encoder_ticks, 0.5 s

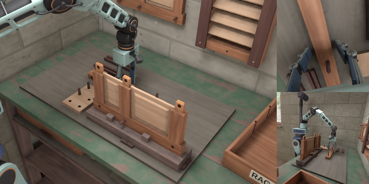R joints 51 65 27 73 -32 50 -89, 526 -347 57, 0 1 -100, -96 29 0, 71. Torso joints 441. Base. Camera -476 -742 878, 74 25 -62, 33 -94 2
2628,2783,2360,2881,1680,2616,1034,71,441,0,0,2048

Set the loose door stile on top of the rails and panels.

2628,2784,2360,2883,1678,2613,1031,31,441,0,0,2048
